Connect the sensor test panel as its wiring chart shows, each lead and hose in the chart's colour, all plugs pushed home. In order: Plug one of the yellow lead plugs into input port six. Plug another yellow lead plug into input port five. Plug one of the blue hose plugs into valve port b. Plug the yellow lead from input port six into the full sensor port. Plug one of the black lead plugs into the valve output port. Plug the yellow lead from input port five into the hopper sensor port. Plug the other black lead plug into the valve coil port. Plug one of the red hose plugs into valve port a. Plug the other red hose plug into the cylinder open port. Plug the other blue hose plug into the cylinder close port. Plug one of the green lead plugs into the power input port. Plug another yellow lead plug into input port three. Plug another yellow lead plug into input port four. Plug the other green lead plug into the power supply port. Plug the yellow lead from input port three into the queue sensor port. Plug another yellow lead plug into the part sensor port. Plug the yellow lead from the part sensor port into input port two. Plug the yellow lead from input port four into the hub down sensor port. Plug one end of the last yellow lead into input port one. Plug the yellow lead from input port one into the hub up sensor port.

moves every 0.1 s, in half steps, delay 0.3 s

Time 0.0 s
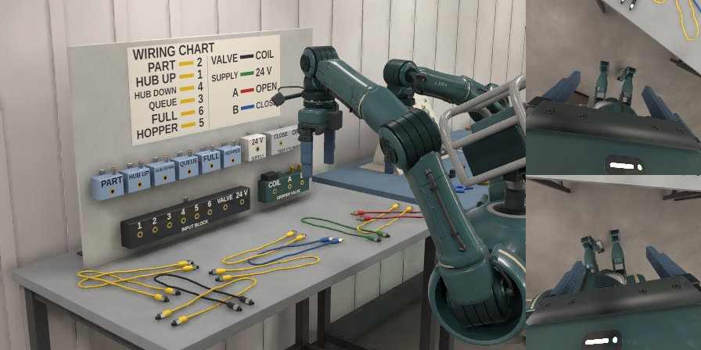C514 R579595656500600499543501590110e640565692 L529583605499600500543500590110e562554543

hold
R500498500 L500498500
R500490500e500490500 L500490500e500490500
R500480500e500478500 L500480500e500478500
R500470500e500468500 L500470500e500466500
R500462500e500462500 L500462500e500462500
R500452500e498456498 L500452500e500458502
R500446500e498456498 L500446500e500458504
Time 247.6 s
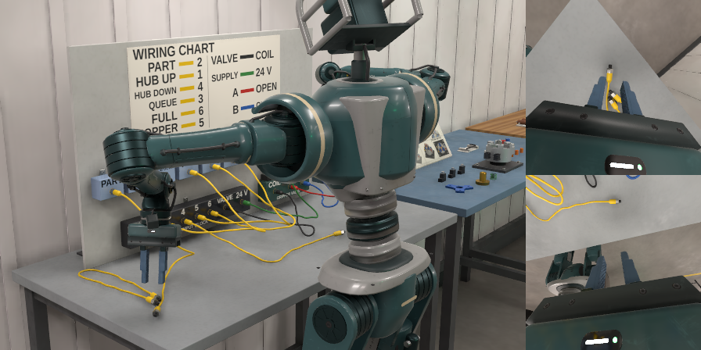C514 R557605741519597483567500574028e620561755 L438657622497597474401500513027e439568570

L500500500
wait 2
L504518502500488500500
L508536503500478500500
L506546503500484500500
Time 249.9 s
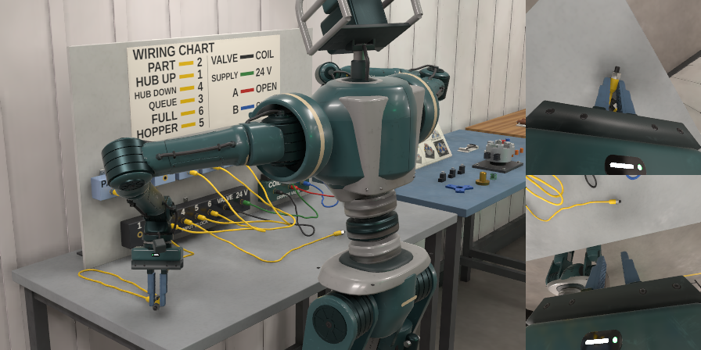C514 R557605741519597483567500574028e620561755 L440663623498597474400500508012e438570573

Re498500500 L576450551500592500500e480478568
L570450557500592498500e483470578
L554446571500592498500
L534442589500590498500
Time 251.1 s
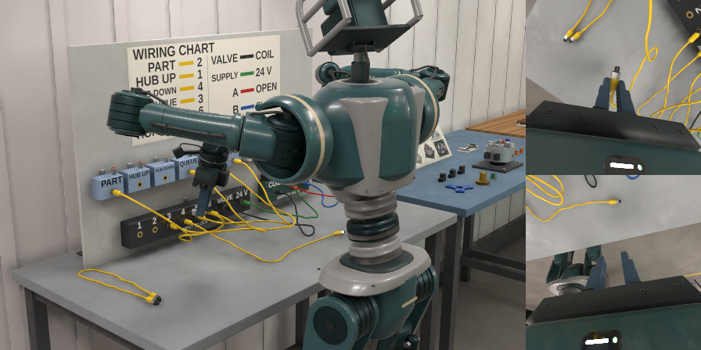C514 R557604741519597483567500574028e620561755 L458625678478597509541501591012e435552610

L444600566502520500500
L445596556502512500500
L448584548500508500500
L451568542
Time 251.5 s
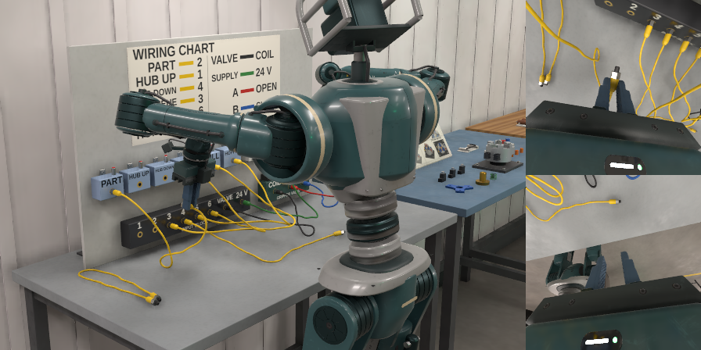C514 R557605741519597483567500574028e620561755 L449636696483597514564500577012e436561622

L455552537
L462538530
L478522515
L492508503
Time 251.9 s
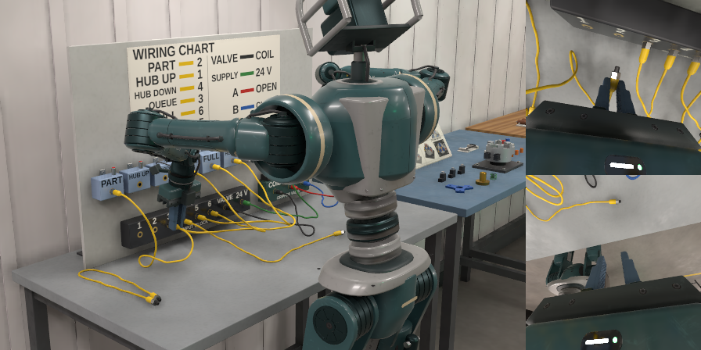C514 R557605741519597483567500574028e620561755 L438651707484598515567500574012e439570630

hold
hold
hold
hold
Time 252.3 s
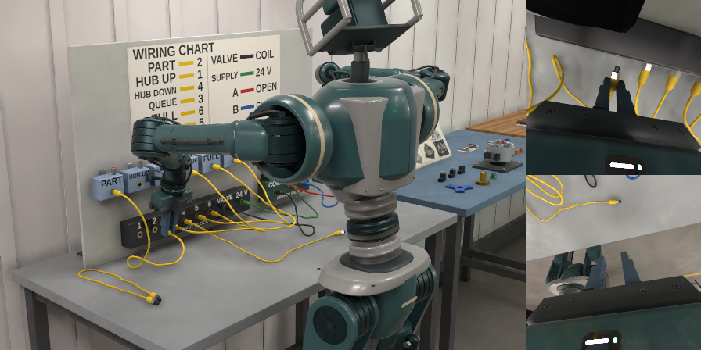C514 R557605741519597483567500574028e620561755 L434655710483597515567500574012e440573632

hold
L488500503
L479500506500498500500
L481500508
L489500507
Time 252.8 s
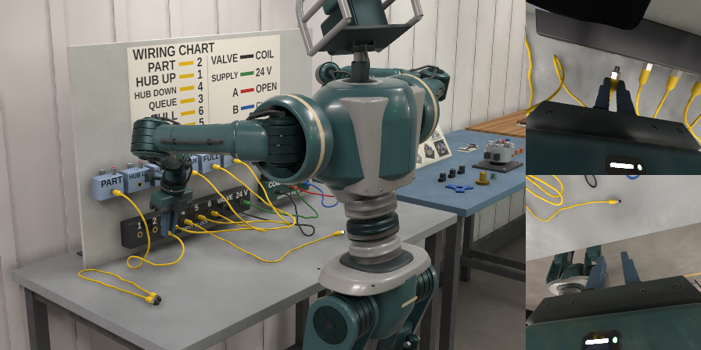C514 R557605741519597483567500574028e620561755 L433655710483597515567500574012e440573632

L491500507
L491500507
hold
hold
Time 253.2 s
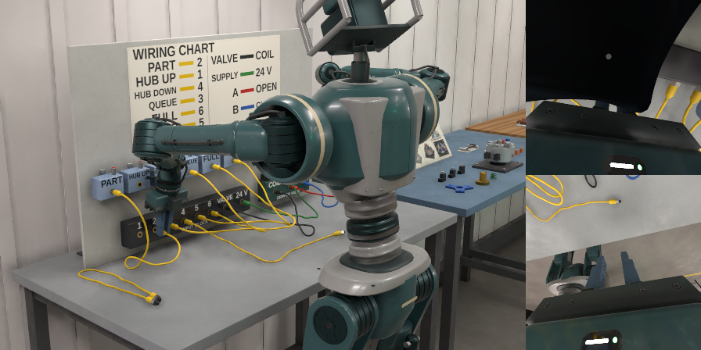C514 R557605741519597483567500574028e620561755 L431655711484598515567500575012e440574634

hold
L491500507
L489500509
L484500512
L482500514
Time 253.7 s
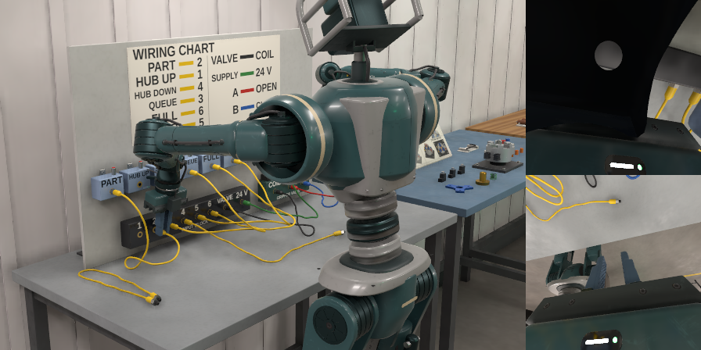C514 R557604741519597483567500574028e620561755 L430655712484598514567500575012e441574634

hold
L489500509
L498500502
L502500496
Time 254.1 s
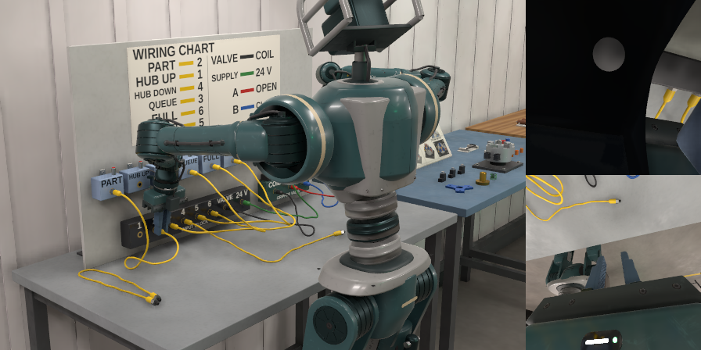C514 R557604741519597483567500574028e620561755 L429655713484598514567500575012e442574635

L505500495
hold
hold
L504500497500498500511
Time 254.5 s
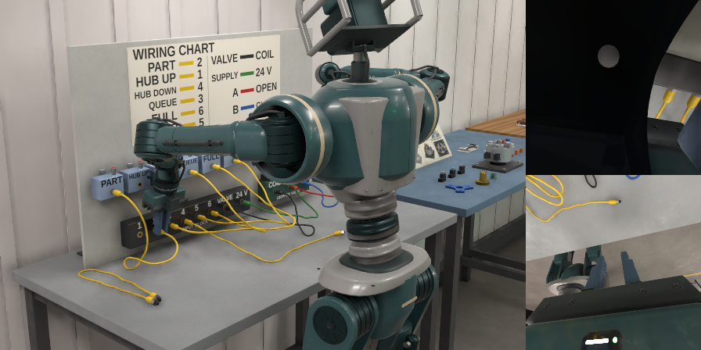C514 R557605741519597483567500574028e620561755 L429655713483597515567500574012e441574634

hold
hold
hold
R500504500500504500500 L502496498
